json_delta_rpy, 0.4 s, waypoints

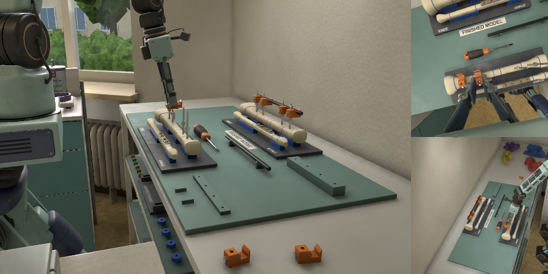R 407 221 142, 21 -2 -98, -4 -100 1, 17. Base. Camera 131 -843 357, 32 90 -29, 94 -34 0

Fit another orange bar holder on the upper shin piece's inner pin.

{"arm": {"position": {"x": -0.5, "y": 0.5, "z": -7.5}, "grip": 0.07}, "base": {"forward": -0.1, "left": 0.1, "turn_left": 0.0}}
